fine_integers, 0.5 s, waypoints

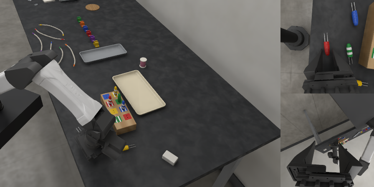R 251 -87 129, 21 69 -69, -57 66 49, 75. L 404 361 17, -32 29 -90, 49 87 11, 32. Camera 750 -98 780, -22 69 -69, 92 38 8
25057,-8731,12930,-6801,24653,9220,7500,40424,36083,1708,-6633,-26566,-2919,3191

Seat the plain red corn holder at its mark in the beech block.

25040,-8709,12928,-6815,24651,9224,7500,40316,36070,1543,-6634,-26621,-2957,2587
